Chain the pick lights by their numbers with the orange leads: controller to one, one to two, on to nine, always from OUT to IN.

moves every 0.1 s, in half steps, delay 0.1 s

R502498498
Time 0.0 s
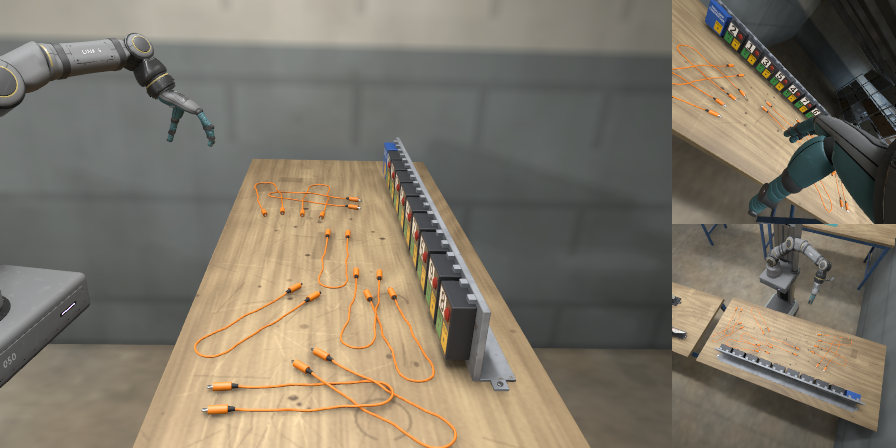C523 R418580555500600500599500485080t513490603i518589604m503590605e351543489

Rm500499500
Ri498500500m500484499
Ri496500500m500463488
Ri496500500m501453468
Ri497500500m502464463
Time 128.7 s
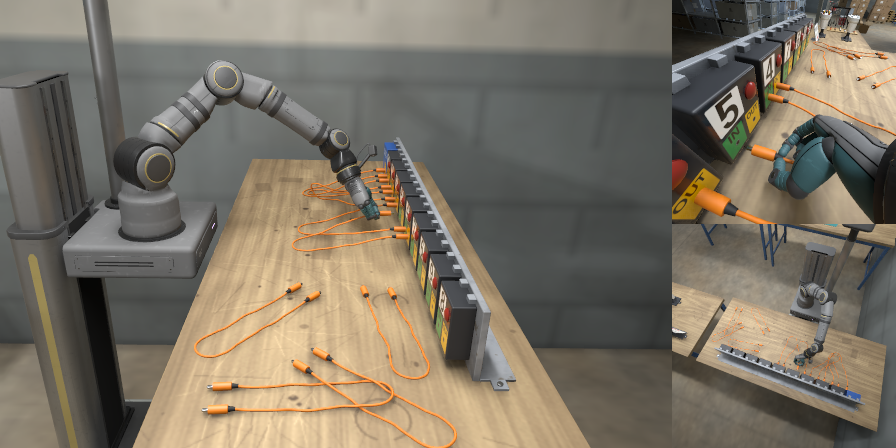C523 R530631570558579518496524403000t514529591i516544592m506537556e433551576

R514496498500510502500
R518498498500510502500e522512490
R518498498e520508486
R514498498e516504486
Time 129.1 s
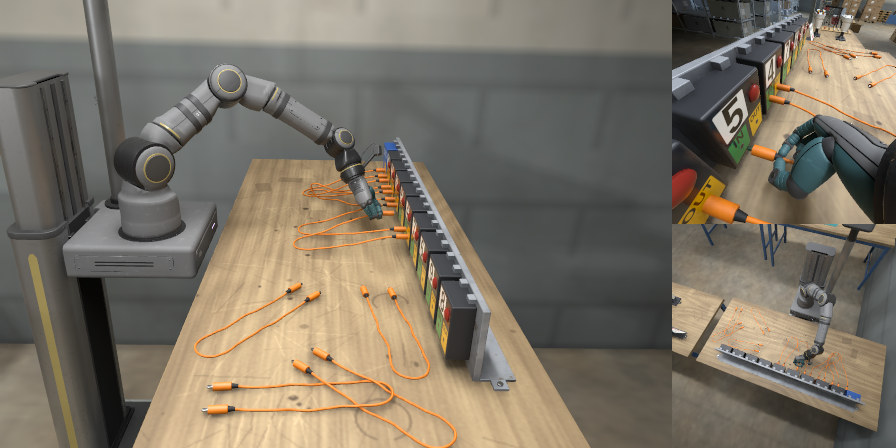C523 R532631570558580515491524403000t514529591i516544592m506537556e437553575

R512498498500496500500e510500488
R510498498500492498500e504494490
R508500498500488496500e502492490
R512500500e504496490
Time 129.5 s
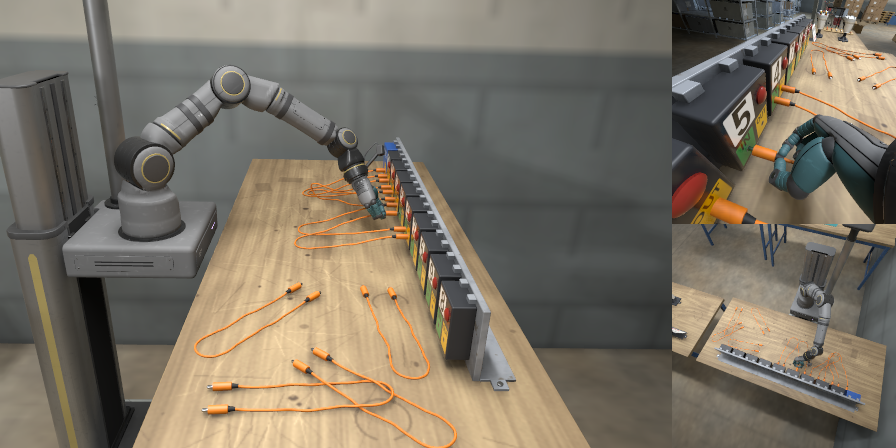C523 R534631570558580517495524403000t514529591i516544592m506537556e438553573

R516500502e510504490
R520500502e514508490
R522500504t501504499i500496499e516510490
Ri500496499
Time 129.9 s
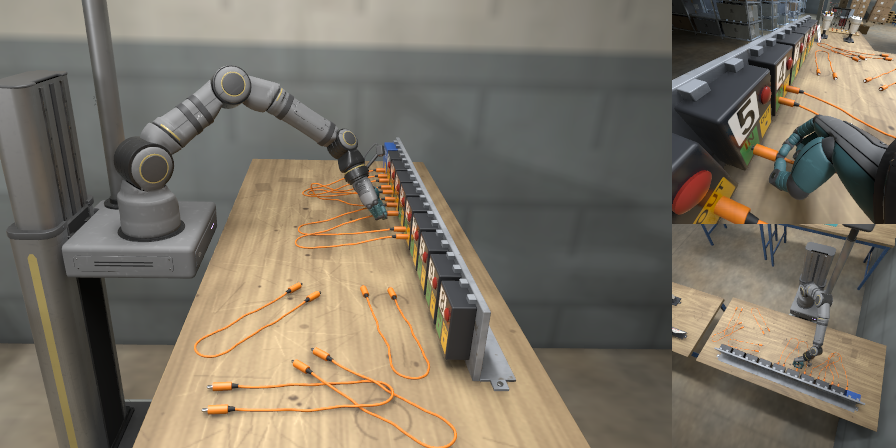C523 R535631570559579517496524403000t514529590i516544591m506537556e439553571

Rt501504498
Ri501495498m500500499
hold
R504500498
R498500494
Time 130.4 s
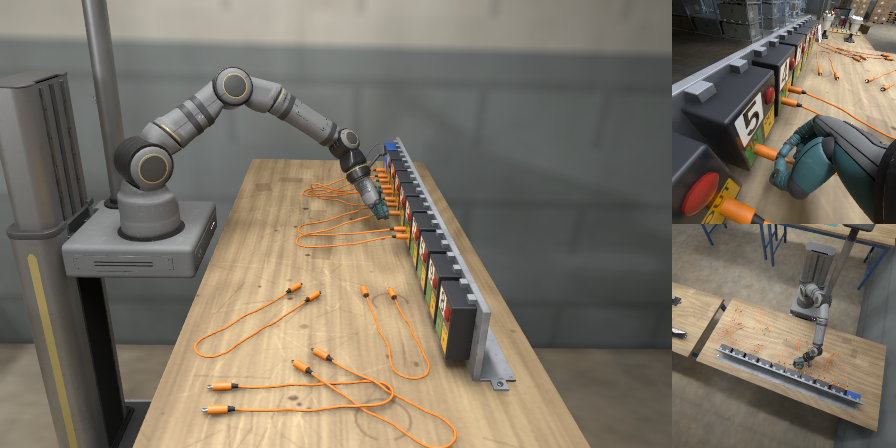C523 R536631571559579518497524403000t514529590i516544591m506537556e440554571

R496500494
hold
Rt501504499i500497499
Rm500500501
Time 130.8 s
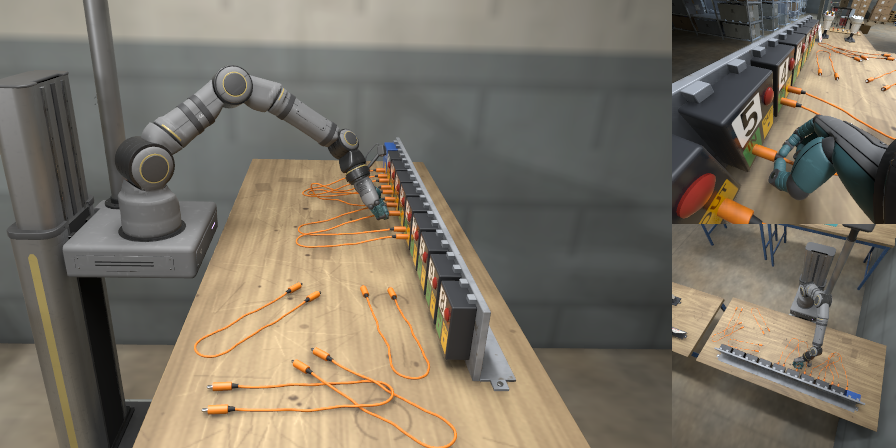C523 R536631570559579518497524403000t514529591i516543592m506537556e440553571

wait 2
R500498498t500502499i500499499m500500501e502496490
R496494498t500496501i499508500m500499503e500490486
R484480498t499490501i498517500m500499504e490476482
R464464496t499489500i498519500m500499504e474456476
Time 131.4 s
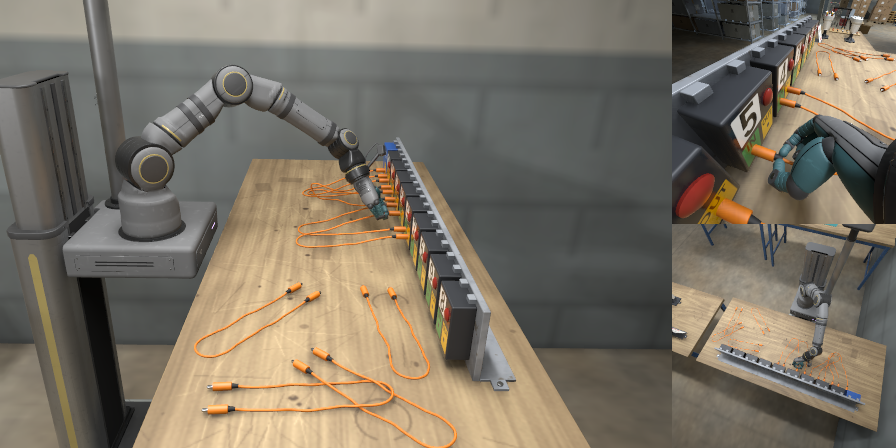C523 R535630570559579518497524403006t514525592i515551592m506536559e439551569

R432442497t499489500m499501504e448432468
R404428497i499506499e422416465
R386420497t500497499
R382420497
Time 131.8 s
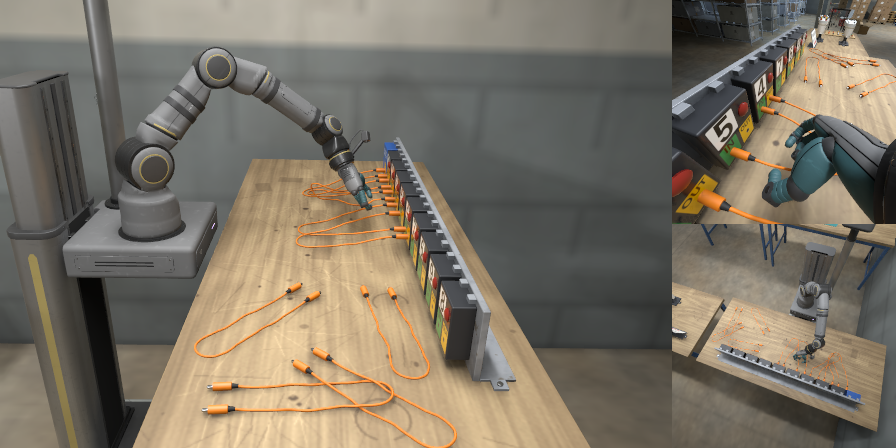C523 R520619570559579518497524403023t513515591i513564591m505537562e427538563

R400434495
R426452497
R460474496
hold
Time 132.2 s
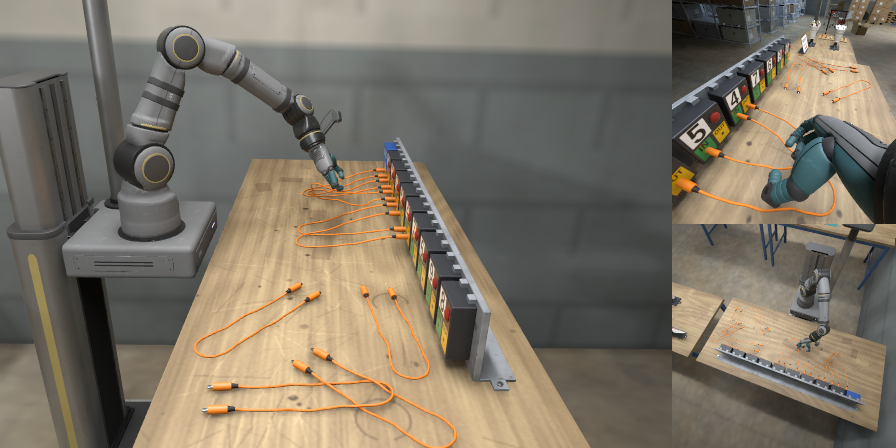C523 R505609569559579518497524403023t514515591i513564591m505537563e415529555

R496498498
hold
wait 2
R506498498500498498500
R516496498500494494500
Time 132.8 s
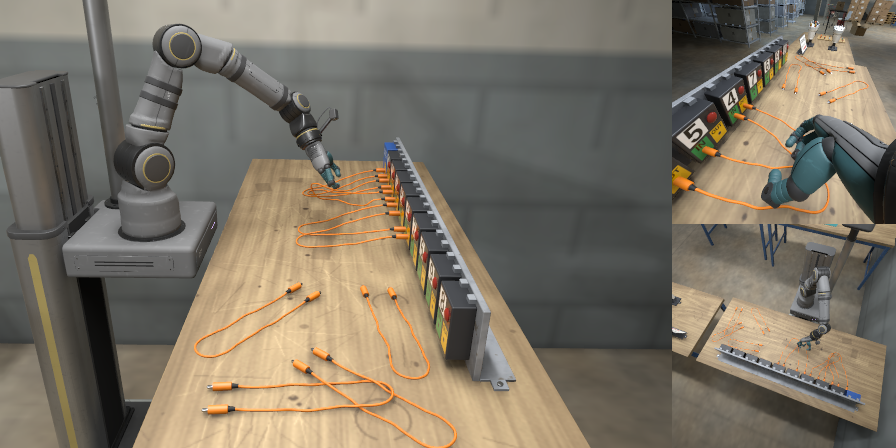C523 R505609569559579518497524403023t514515591i513564591m505537563e415529555

R530492496498490490500
R546486496496484484500
R562482497494478480500
R574478501494472476500e520508498
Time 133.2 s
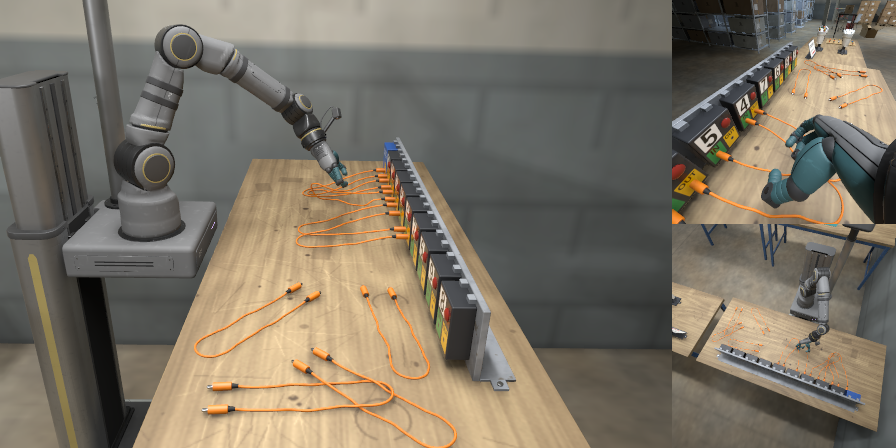C523 R512607569564574522508522403023t514515591i513564591m505537563e416530556

R582478505492464474500e526508496
R586480509492456472500e528510492
R584484517492448476500e530510492
R576494523490442480500e534512490
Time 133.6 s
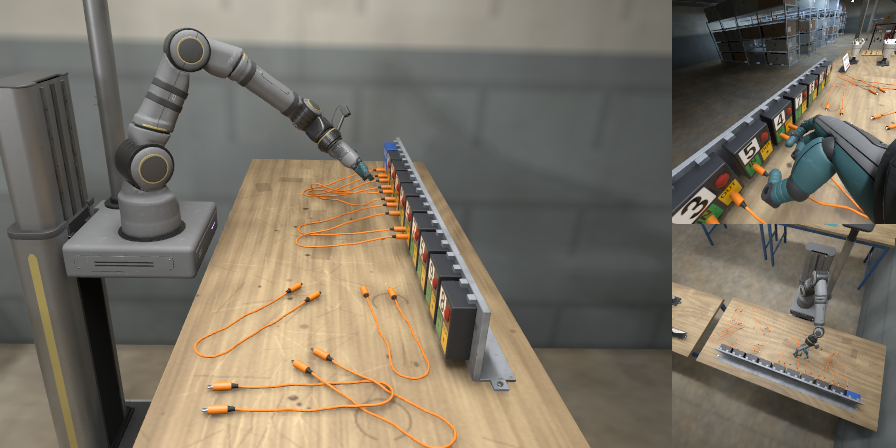C523 R527603571567565535535513407023t514515591i513564591m505537563e421532555

R566504527490436488500e538514486
R550524528488430496500e540516482
R530538536486420508500e542518478
R507546558482406518500e544520476
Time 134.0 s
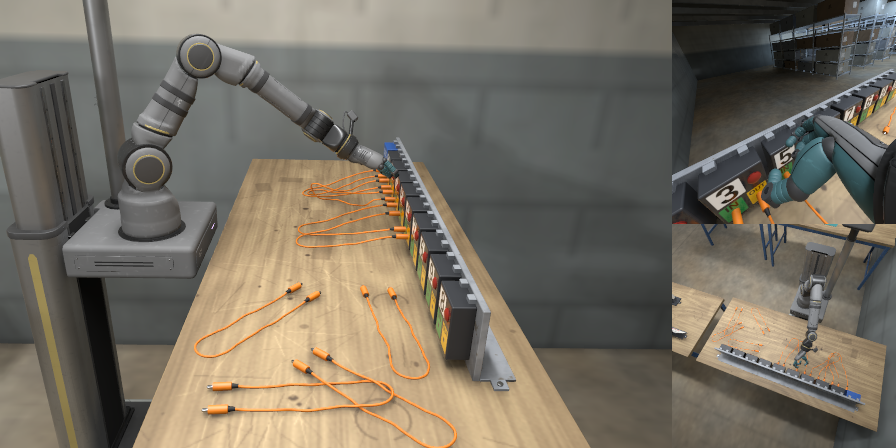C523 R537606578551566555570505429023t514515591i513564591m505537563e428535552

R485530590482390520500e542522476
R471500600482382516500
R483472554488388506500
R517468440490414498500
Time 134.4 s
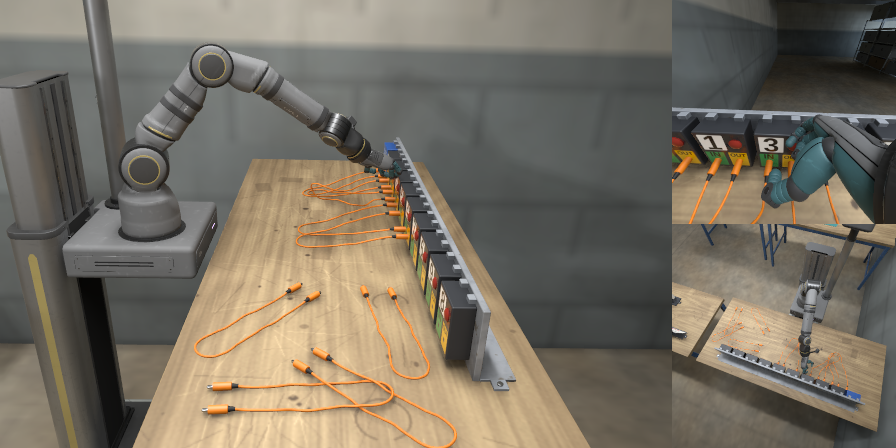C523 R532609593502576565599509487023t514515591i513564591m505537563e436539548

R546480320494448496500
R548494240494474496500
R525502216496488496500
R497504218496494496500
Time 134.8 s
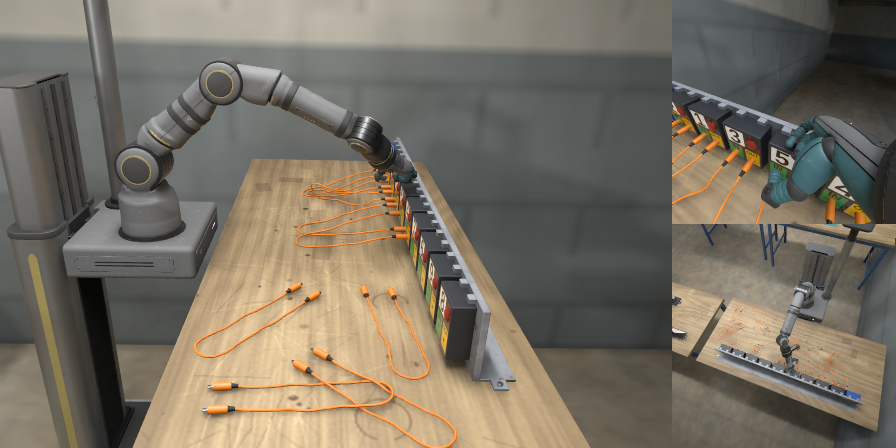C523 R539607555488579560599507511023t514515591i513564591m505537563e444546532

R469506234496494496500
R448506256e491538392
R432506283496496498500
R424504309496496498500
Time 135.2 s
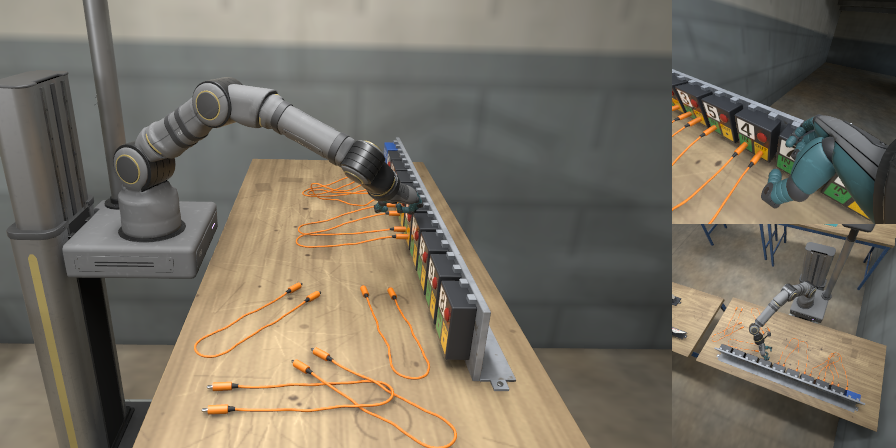C523 R531608510488581558599505513023t514515591i513564591m505537563e444553513

R424504339
R429502371498498498500
R437502401
R451502428
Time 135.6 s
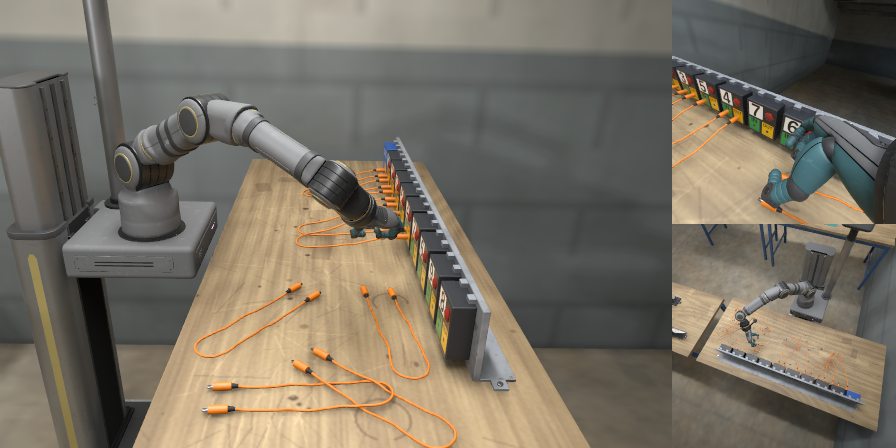C523 R518609485489582556599504515023t514515591i513564591m505537563e440557502

R470502456500498500500
R486500478
R496500494
hold
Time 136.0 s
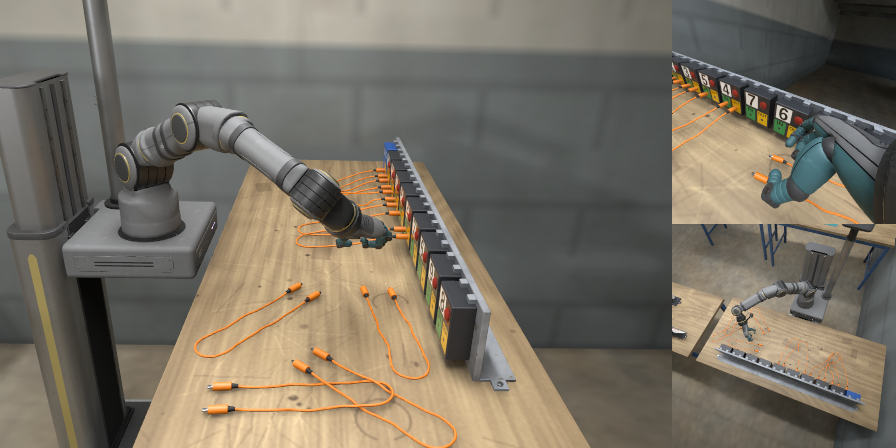C523 R514609479488582556599503516023t514515591i513564591m505537563e438559499

hold
hold
hold
R500498504
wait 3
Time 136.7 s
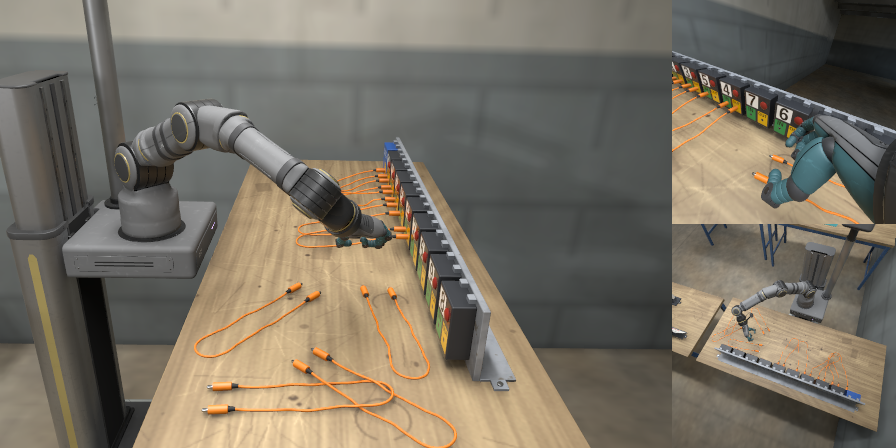C523 R514609479488582556599504516023t514515591i513564591m505537563e438558499

hold
R506526500t500499500i500501500
R512554500
R520586500
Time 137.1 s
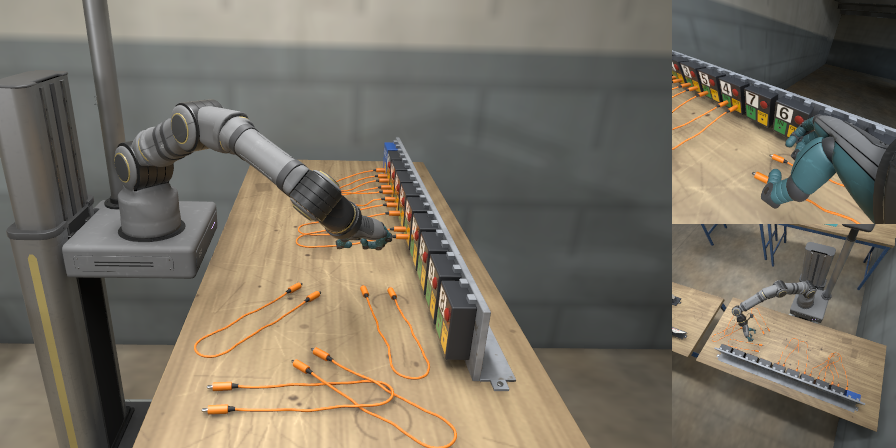C523 R515613479488582556599504516024t514514591i513564591m505537563e439560499

R522598500
R522594500
R518576500
R510546500
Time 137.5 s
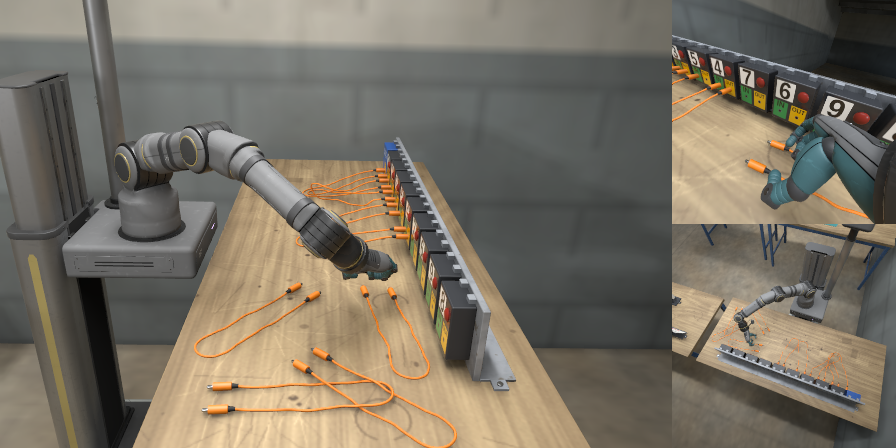C523 R519629479488582556599504516024t514514591i513565591m505537563e443571496

R504520502
hold
hold
hold
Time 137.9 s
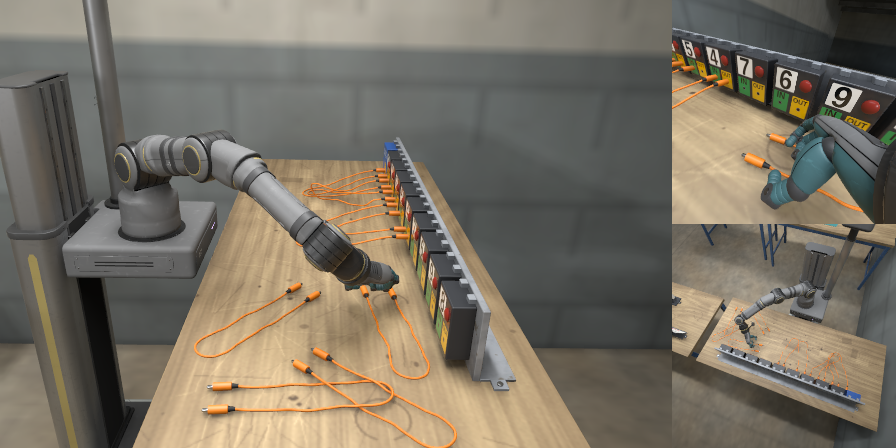C523 R519632479488582556599504516024t514514591i513565591m505537563e443572496

R500506504t500503500i500497500
R500514510498498500500t500505500i500495500
R498524516
R498528520500498500500i500495500
R498532518500498500500i500495500
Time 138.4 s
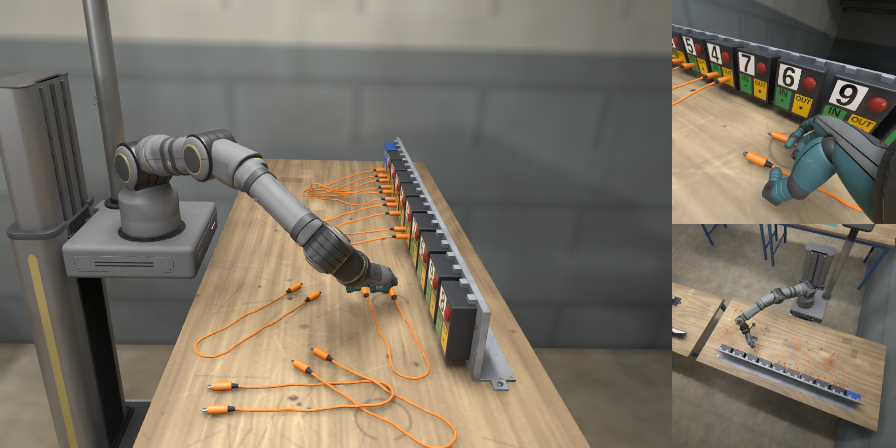C523 R519635481488582556599504516018t514518591i514560591m505537563e443571497

R498532516t501502500i501495500
R498530510500498500500t501503500i501495500
R500524504t501503500i501495500
R500514500t500503500i500495500
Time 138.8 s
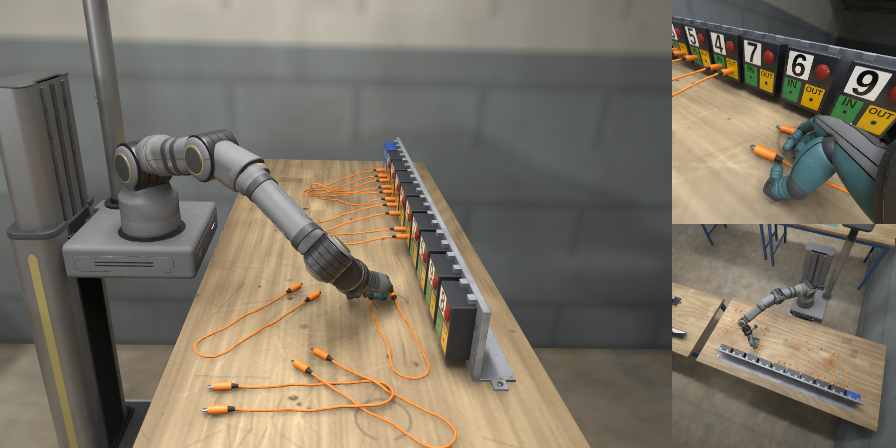C523 R519640484487582556598504518012t514521591i515554591m505537563e444573497

Rt500503500i500495500
R498504500t500503500i500496501
Rt500504500i500496501
Rt500504500i500496501
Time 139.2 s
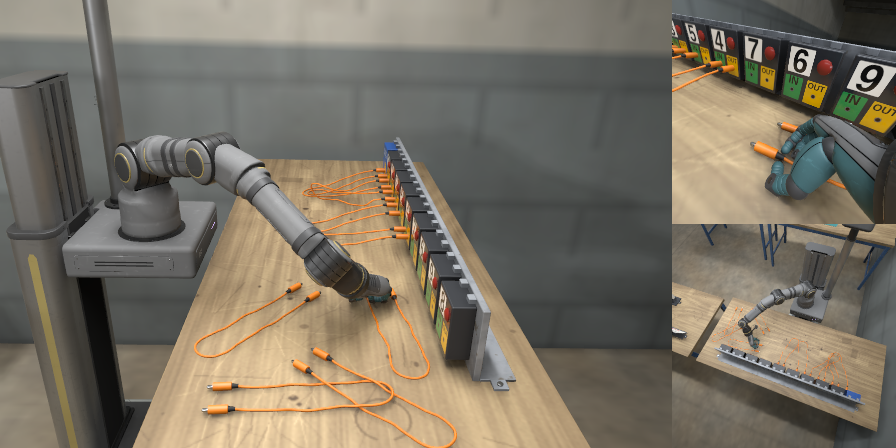C523 R519641484487582556598503518006t515525591i515550591m505537563e444573497

Rt500504500i500495500
Ri501495500
Rt500504500i501495500
Rt500500499i500499500
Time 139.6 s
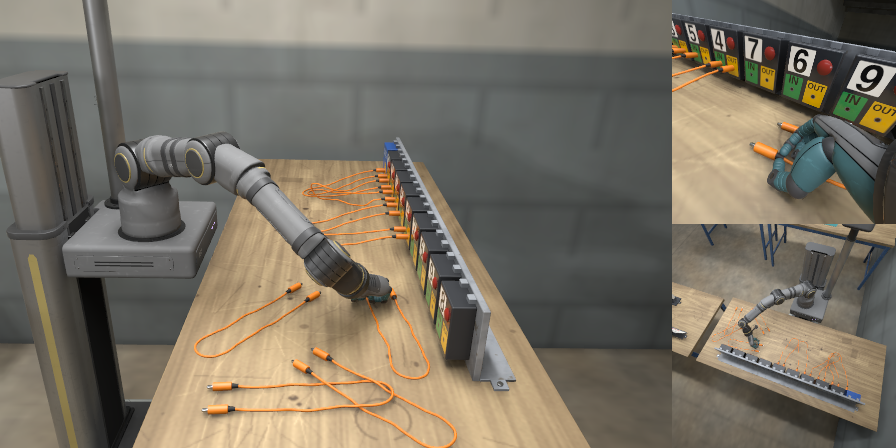C523 R519641484487582556598503518000t515528591i516545592m505537562e444573497

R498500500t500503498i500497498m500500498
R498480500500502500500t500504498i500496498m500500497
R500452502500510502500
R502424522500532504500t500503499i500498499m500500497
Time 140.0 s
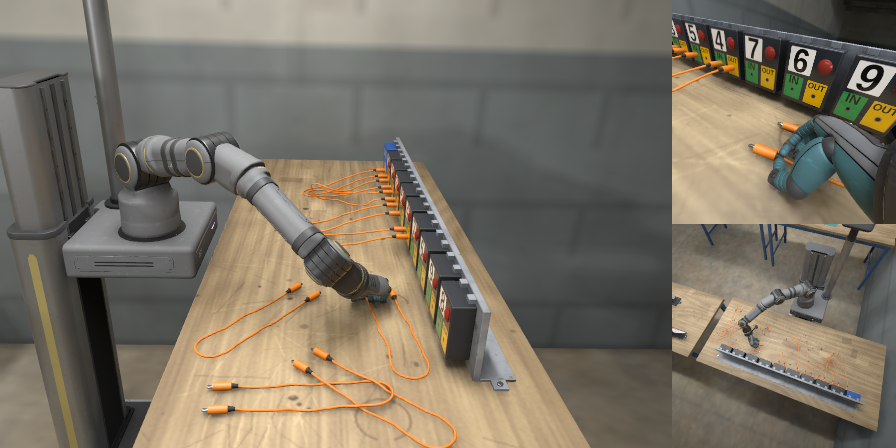C523 R519639484488582556598503517000t515529590i516544592m505537560e443570497

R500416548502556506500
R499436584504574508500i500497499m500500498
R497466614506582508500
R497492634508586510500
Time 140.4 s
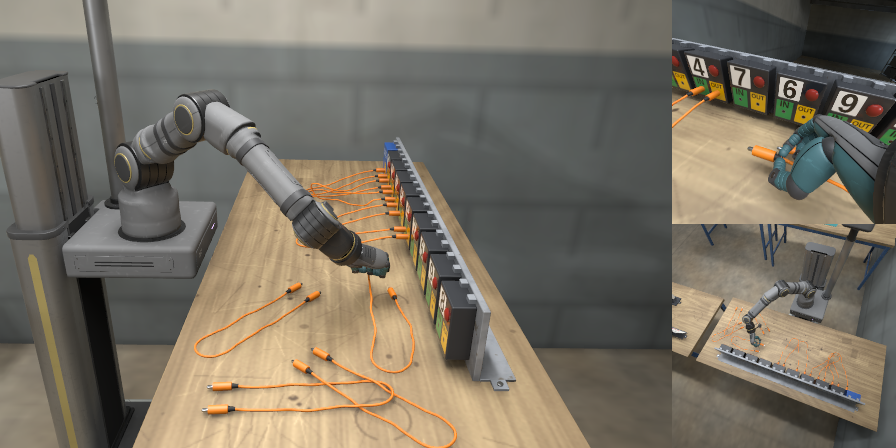C523 R520626493505581558598506483000t515529590i516544592m505537558e435546509

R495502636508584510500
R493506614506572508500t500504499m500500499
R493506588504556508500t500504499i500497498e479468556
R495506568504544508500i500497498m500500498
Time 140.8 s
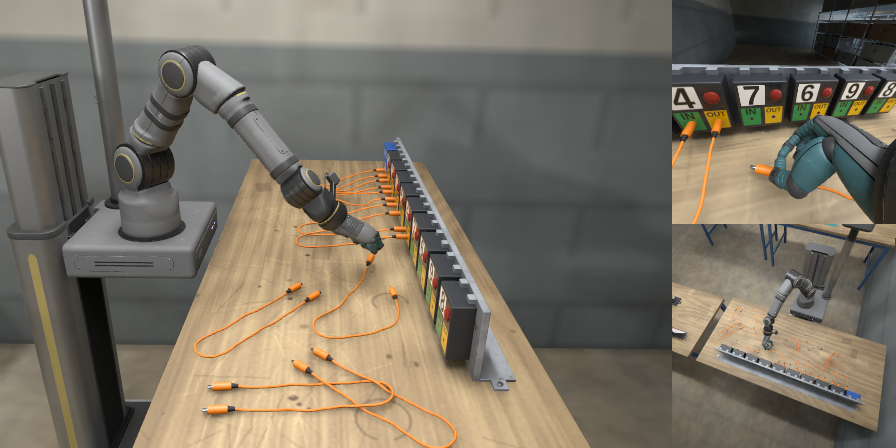C523 R521626516530579554578512439000t515531590i516542591m505537557e428535522

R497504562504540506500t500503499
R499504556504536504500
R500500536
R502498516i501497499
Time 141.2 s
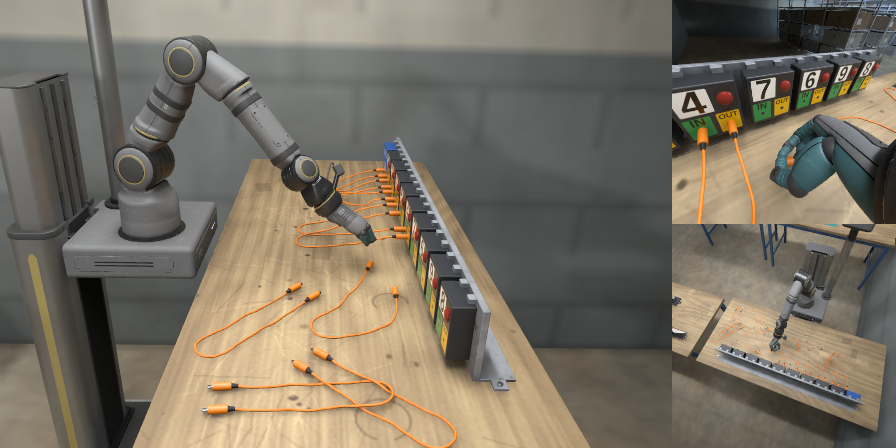C523 R520627526539579548561516423000t515532590i516541591m505537555e429533537

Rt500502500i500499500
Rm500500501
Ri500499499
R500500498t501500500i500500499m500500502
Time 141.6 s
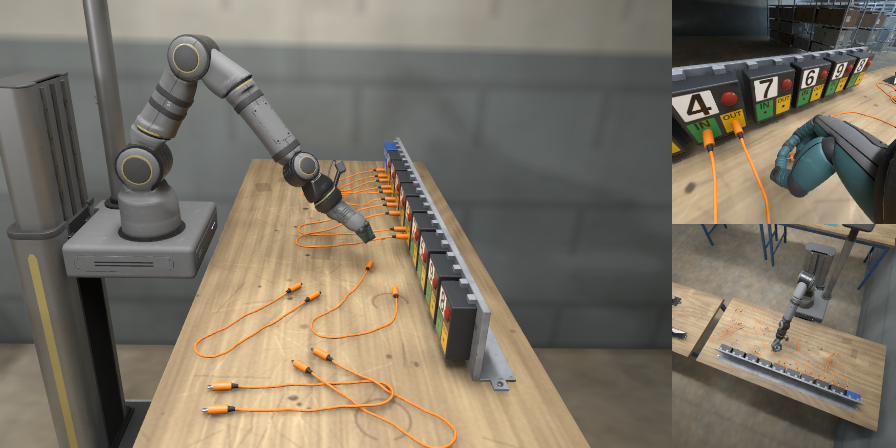C523 R520626527540579547560516422000t514532590i516542591m505537556e429533537

R498498498t500493502i499509501m500499503
R496494496498500500500t499485501i498518501m500500504
R492486494496500498500t499484500i498520500m500500504
R482496486492500496500i498514499m500500504
R468516476484500494500
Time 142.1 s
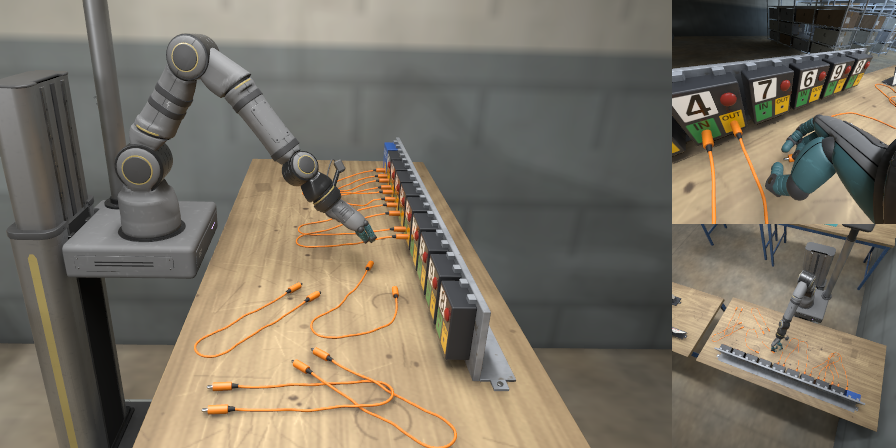C523 R519625526540579546560515421017t514519591i514560592m505536560e427532539

R460532470480500492500
R466530470484500492500
R476522476490500494500e514516542
R488514486e510512524
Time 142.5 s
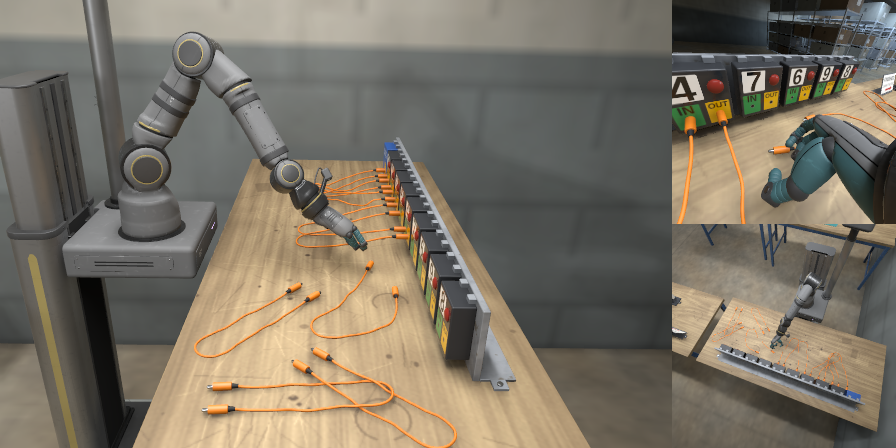C523 R513630522543582538561505421022t514515591i513564591m505536562e429534549

R496506494e506506514
hold
R500500498
hold
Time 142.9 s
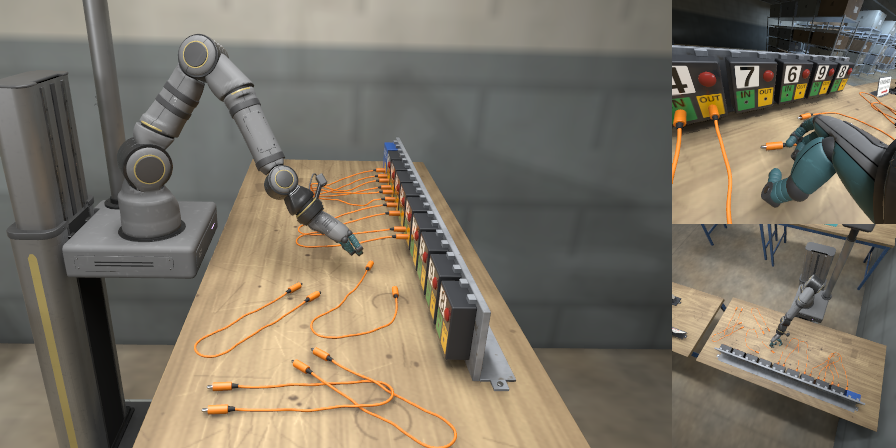C523 R512631520544582537561503421022t514515591i513564591m505536562e430535551

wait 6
R500500498
hold
hold
R502488494500494500500
R508478486500482500500
R518474470500460500500
R528482458500440500500
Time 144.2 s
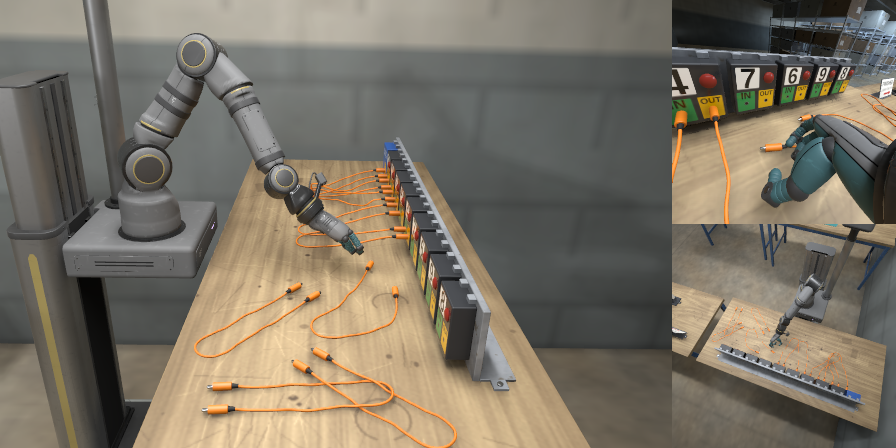C523 R513629519542582540566503425022t514515591i513564591m505536562e430534545

R531496446500428500500
R529508444500428502500
R522520452500444502500
R516526462502466502500
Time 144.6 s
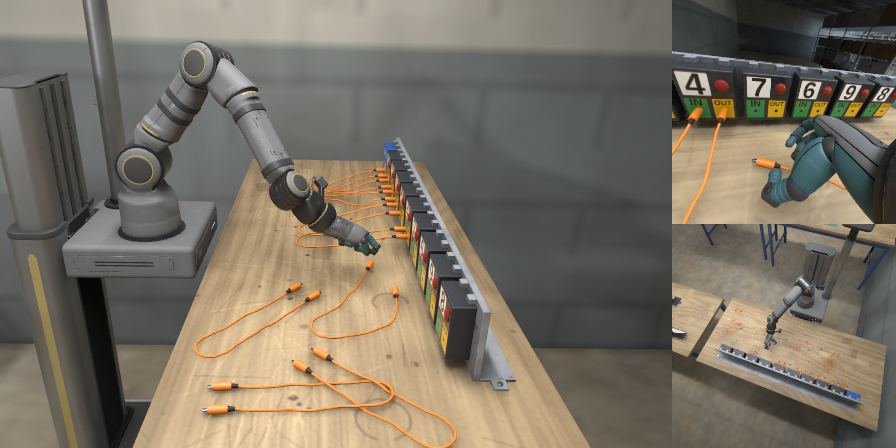C523 R518628511522582553590503457022t514515591i513564591m505536562e439541533

R510520478
hold
hold
hold
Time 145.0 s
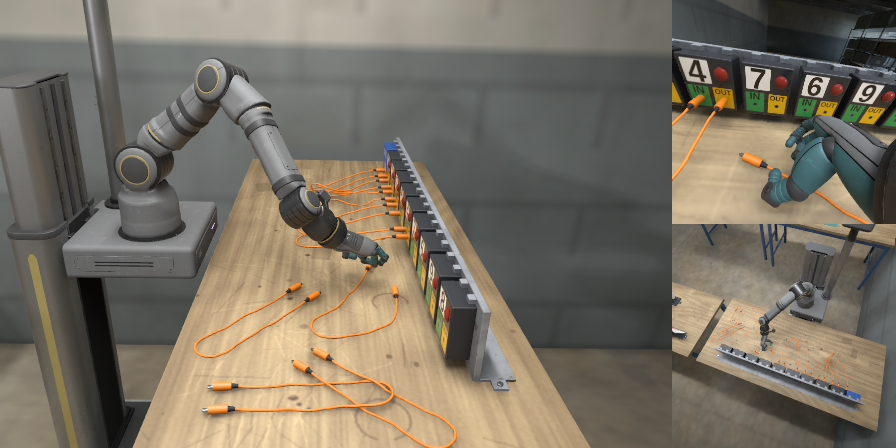C523 R519632507516582555594504467022t514515591i513564591m505536562e443545530

hold
R502506506498498500500t500505500i500495500
R504514512
R506524518500496500500
R508530520500496500500i500495500
